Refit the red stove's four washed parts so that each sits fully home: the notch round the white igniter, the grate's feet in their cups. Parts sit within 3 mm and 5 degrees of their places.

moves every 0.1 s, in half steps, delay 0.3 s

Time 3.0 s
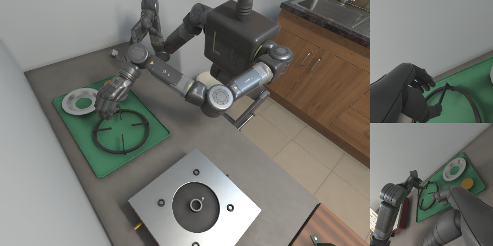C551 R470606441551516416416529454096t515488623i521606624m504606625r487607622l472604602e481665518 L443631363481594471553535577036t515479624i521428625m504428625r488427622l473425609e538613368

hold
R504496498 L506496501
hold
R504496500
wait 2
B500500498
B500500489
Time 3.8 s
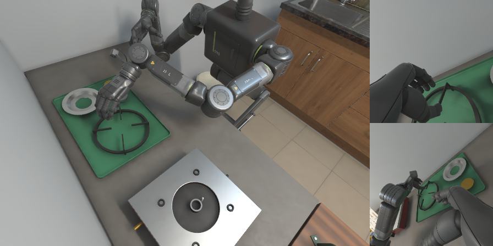C551 R470606441551516416416529454096t515488623i521606624m504606625r487607622l472604602e481665518 L444631363481594471553535577036t515479624i521428625m504428625r488427622l473425609e538613367

B500500472
B500500455
B500500443
B500500439
R504498498 B500500442
B500500451
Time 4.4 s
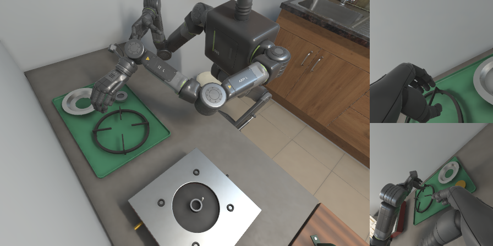C551 R468606452543516411412529463096t515488623i521606624m504606625r487607622l472604602e487665529 L434631377478594473561535572036t515479624i521428625m504428625r488427622l473425609e526613373

B500500465
L502498496 B500500483
hold
hold
hold
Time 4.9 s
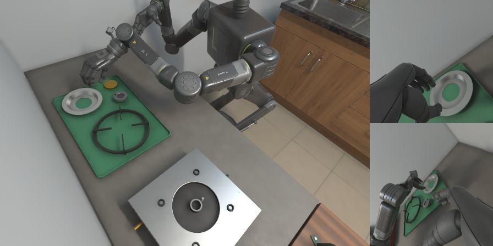C551 R466606472526516405407529479096t515488623i521606624m504606625r487607622l472604602e498665543 L419631405474594477572535560036t515479624i521428625m504428625r488427622l473425609e511613383

hold
L502506498502500496500
L502518496507500493500
L501538494509500491500
L500552496509500491500
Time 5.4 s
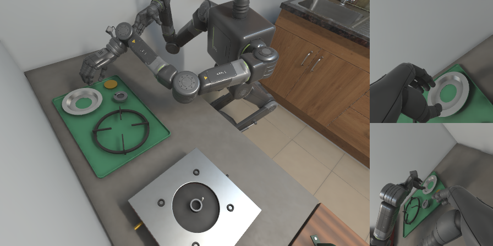C551 R466606472526516405407529479096t515488623i521606624m504606625r487607622l472604602e497665543 L419631404475594478573533560036t515479624i521428625m504428625r488427622l473425609e511614383

L502556496509500491500
L502550498507500491500
L500538498507500491500
L502526498507500491500t500497500i500503500m500503500r500503500l500502500
L502518496507500493500t500495500i500505500m500505500r500505500l500505500
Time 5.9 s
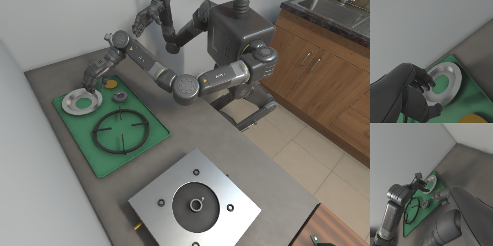C551 R466606472526516405407529479096t515488623i521606624m504606625r487607622l472604602e497665543 L419645404483598486575522562036t515479624i521428625m504428625r488427622l473425609e512619384

L500514498507500495500i500505500m500505500r500505500
Lt500496500i500505500m500505500r500505500l500505500
Lt500496500i500505500m500505500r500505500l500505500
L504498498i500505500m500505500r500499500l500505500
Lt500496500i500506500m500505500r500498500l500505500
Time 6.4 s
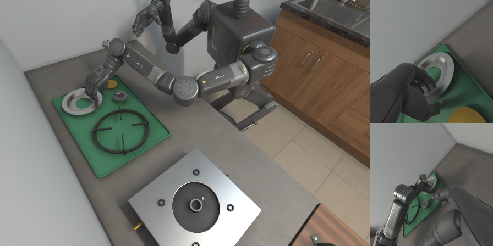C551 R466606472526516405407529479096t515488623i521606624m504606625r487607622l472604602e497665543 L419650404490599491576514563026t515474624i521433625m504433625r488432622l473430609e512621385

Lt500496500i500506500m500505500l500505500
Lt500499500i500506500m499500500l500505500
Lt500494499i500503499m500501499r500501500l500506500
Lt501482494i499508496m500504498r500503499
Lt503472489i499513494m501507497r500504499
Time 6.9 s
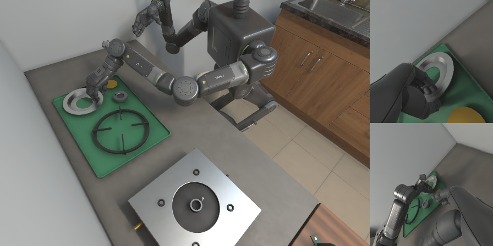C551 R466606472526516405407529479096t515488623i521606624m504606625r487607622l472604602e497665543 L419650404489599491576514563016t515471625i521440626m504439626r488432622l472438609e512621385

Lt502479493i499511496m500506498
Lt502480493i500512496m500507498l500501500
Lt503477491i500513495m500508497
L502498498500500500500t503473488i500515494m501509496r500503499
L502492498498500502500t504471488i499516494
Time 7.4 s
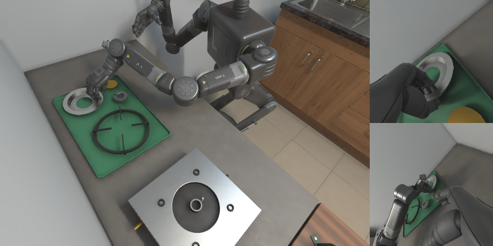C551 R466606472526516405407529479096t515488623i521606624m504606625r487607622l472604602e497665543 L419650404489599491576514563013t515468624i521441625m504440625r487435621l472443609e512621385

L502486498495500506500
L502482498495500508500t503472488
L502480498493500509500e501492492
L500476498491500513500
L500472498488500515500t503476490
L500466496486498515500i499517493m500509497r501503499
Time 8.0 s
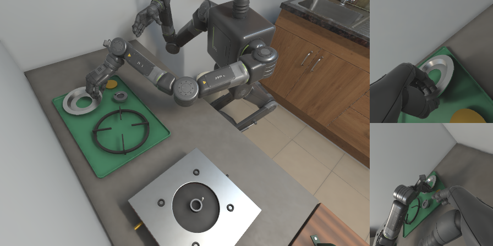C551 R466606472526516405407529479096t515488623i521606624m504606625r487607622l472604602e497665543 L419647403484598487576521562009t515465623i521442625m505441624r487435621l472443609e512620383

L500460496486498517500i499518493m500510497r501503499l500501500
L505446494486500519500
L513430489484500518500
L531420473486496519500t502482493i499516493m500508496r500500501l500502500e512472463
L551420457488494517500
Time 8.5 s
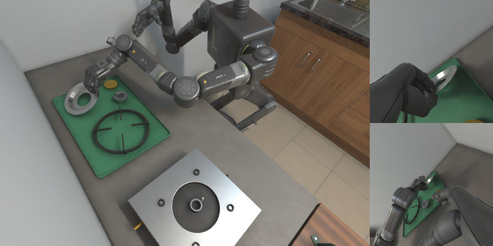C551 R466606472526516405407529479096t515488623i521606624m504606625r487607622l472604602e497665543 L418639402470592475571539559000t516458621i521445624m504444624r488438620l472444609e513618381

L564434442489494513500
L573448435491492509500i499517493m501509496r500502500
L576462430493490505500e545492434
L578470428496490504500e551492433
L580476426498492504500e557496434
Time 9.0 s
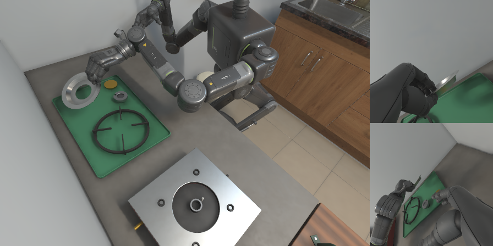C551 R466606472526516405407529479096t515488623i521606624m504606625r487607622l472604602e497665543 L429620392458583462561556555000t516458621i520444625m504444625r488438621l472446609e520614367

L580482426498492504500i501518492r500501500e563500438
L580486426498490502500e566500443
L580488424498490500500e570500445
L580492424498490500500r500501500e576500448
L580494426498490500500e582500450
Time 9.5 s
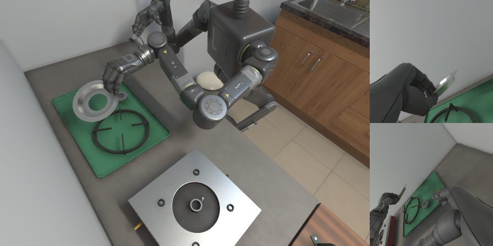C551 R466606472526516405407529479096t515488623i521606624m504606625r487607622l472604602e498665543 L450613372458579456554561558000t516458622i519445625m505445625r488441621l472446609e536613349

L580494426500490500500e587498455
L580498426500490500500t501483493r500501500e591498461
L580496426500490500500e596494466
L580498426500492500500e601492472
R502498500 L578498426500492500500e607488477
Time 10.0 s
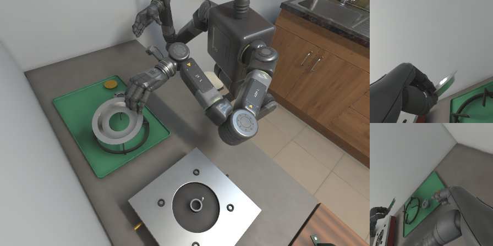C551 R466606472526516405407529479096t515488623i521606624m504606625r487607622l472604602e498665543 L472612352462579452549561562000t516458622i519445625m505445625r488442621l472446609e559612337

L578500428498490500500m500509495r500502500e608484485
L580500428498490500500e611478494
L580500428500490500500
L578502428500490500500
L578502426500490500500i501518491r500502499
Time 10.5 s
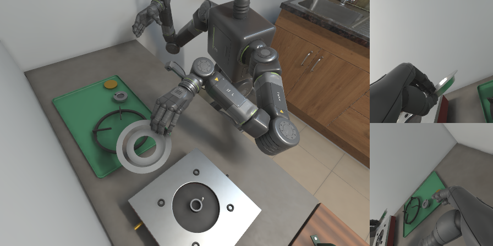C551 R467606471526516405407529479096t515488623i521606624m504606625r487607622l472604602e497665543 L493612331466579448543562566000t516458622i519445625m504445625r488443621l472446609e589608332

L580504428500492500500
L578506432500492500500
L571512437498492500500
L560516446498492500500
L540516462
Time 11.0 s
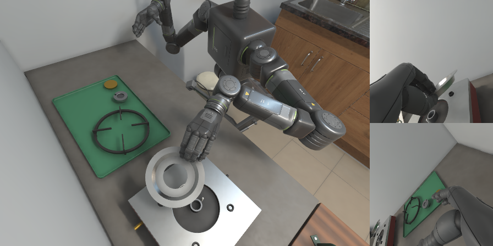C551 R467606471526516405407529479096t515488623i521606624m504606625r487607622l472604602e497665543 L515614311470579446538561569000t516459622i520445625m504445624r488444621l472446609e618599338

L522516480500498500500
L509510493500498500500
L502502498t500483493i500517492
hold
hold
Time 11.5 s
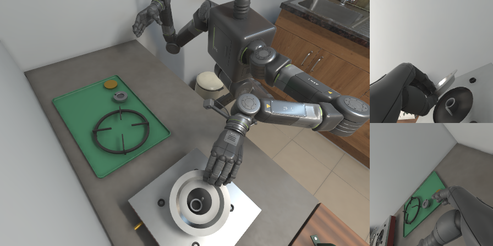C551 R467606471526516405407529479096t515488623i521606624m504606625r487607622l472604602e497665543 L527619300473579445535561571000t516459622i520445625m504445624r488444620l472446609e628593343

hold
hold
L500496504
L497496506
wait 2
L500496502t499484493r500502499
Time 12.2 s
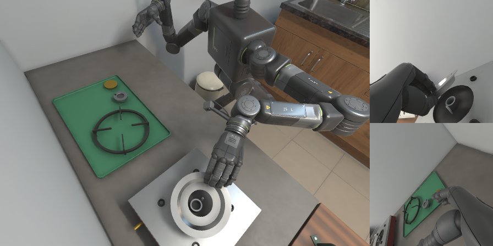C551 R467606471526516405407529479096t515488623i521606624m504606625r487607622l472604602e497665543 L527619300473579445534561571000t516459622i520445625m504445624r488444620l472446609e628594343

hold
L500502502
L498516504502500500500
L495532506504500498500
L495542506504500496500
L497542506504500496500
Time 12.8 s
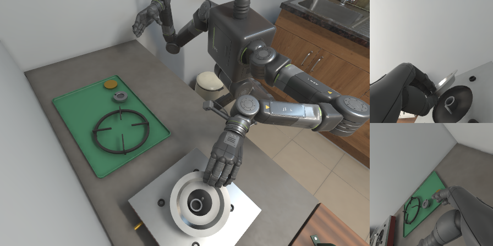C551 R467606471526516405407529479096t515488623i521606624m504606625r487607622l472604602e497665543 L526620300473579445534561571000t516459622i520445625m504446624r488444620l472446609e627594343

L497532506506500497500
L498524504511500495500
L500516502517500492500
L500512502525500489500
L498508502530500487500t499480492i500515493m500506496r500501500
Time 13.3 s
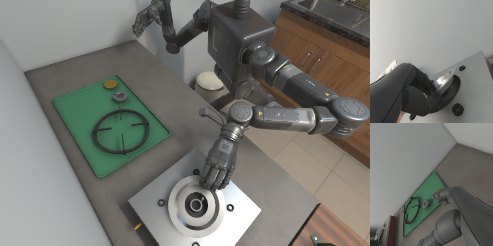C551 R467606471526516405407529479096t515488623i521606624m504606625r487607622l472604602e497665543 L526630302476583450536556575000t516460622i520446624m504446624r488444620l472446609e625595341

L498504502532500485500
L498500500534500483500t500476490i499514494m500505497r500501500
L498500500536502484500t499484495i499508497m501503499r500501500
L498502500534502485500t500496499i499502500m500501501
L500502500530500485500t500498499i501500499m500500501r500500499l500499500
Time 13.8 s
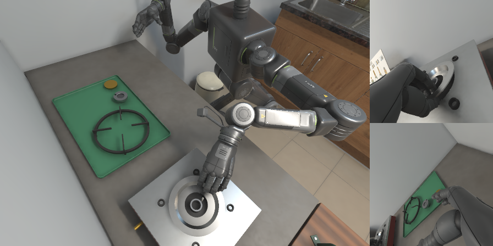C551 R467606471526516405407529479096t515488623i521606624m504606625r487607622l472604602e497665543 L526632302487595472541531586005t515466624i521446624m504447622r488443620l472446609e622597339

L500502500526500487500t500497499i500500499m500499500r500499499l500498500
L500500500523500488500t500497498i500499499m500499499r500498500l500497500
L500500502521500490500t500497499i500499500m500498500r500497500l500497500
L502500502519500492500t500502498i500492500m500491500r500494501l500492500
L504500504515500492500t500503499i500489500m500488501r500492501l500488500
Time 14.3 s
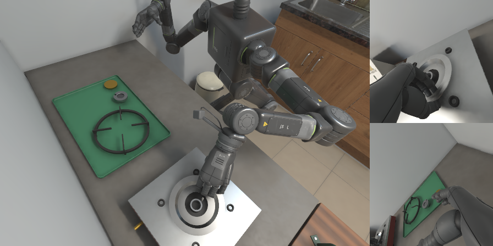C551 R467606471526516405407529479096t515488623i521606624m504606625r487607622l472604602e497665543 L526633303499600498544502590014t515472625i521443624m504444623r488441620l472444609e615600336

L504498504513500493500t500504499i500488500m501488501r500491501
L503498506511500495500t500502501i500495501m500495502r500495501l501492500
L502498504509500495500t500500501i500500501
Lm500500501l500498500
L500498502
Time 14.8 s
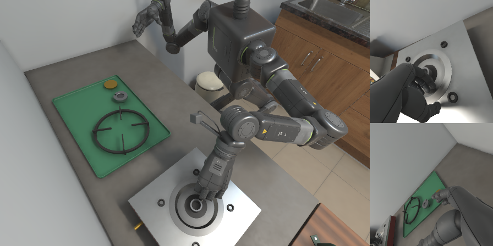C551 R467606471526516405407529479096t515488623i521606624m504606625r487607622l472604602e497665543 L527634304506599513543486589031t515476624i521430625m504431625r488431622l472430609e611602335

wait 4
L502498502
hold
hold
L502482502
L500466502t500502500i500498500m500498500r500498500l500497500
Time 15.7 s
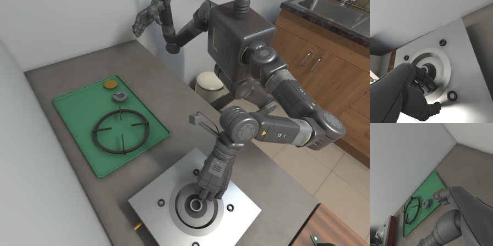C551 R467606471526516405407529479096t515488623i521606624m504606625r487607622l472604602e497665543 L527634304507599514543484589028t515475625i521432625m504432625r488431622l472429609e610602335

L495450510492500503500t500508500i500492500m500492500r500493500l500492500
L486442523485498506500t500513500i500487500m500487500r500489500l501488500
L467446547479498504500t500517500i500483500m500484500r500487500l500484499e469496491
L449456567478500502500t500516500i500484500m500484500r500486500l501488499e443504488
L438466578482500498500r500488500e415508487
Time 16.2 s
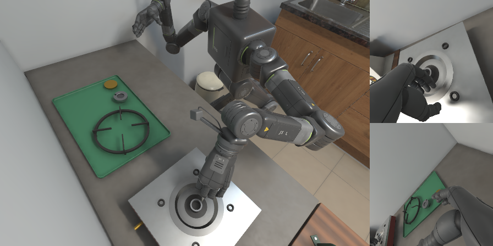C551 R467606471526516405407529479096t515488623i521606624m504606625r487607622l472604602e497665543 L526625306505600509543490590043t515482625i521424626m504424626r488424622l472422610e608602334

L433478581486498497500
L433482581488498495500l500498500
L433488581491498493500e397486501
L433492583491498493500l499498499e409450509
L433492583491498493500e416428515
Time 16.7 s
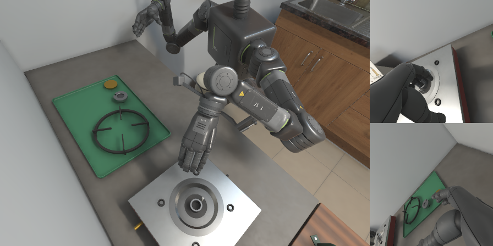C551 R467606471526516405407529479096t515488623i521606624m504606625r487607622l472604602e498665543 L511617323505600493542504591074t515497625i521409626m504409626r488408622l473409609e585604331

L435492582493500493500e417420525
L435496580495500493500e416428533
L433496579495498493500e409436545
L433498581495498491500e410438553
Re498500500 L433500581497498492500e413434565
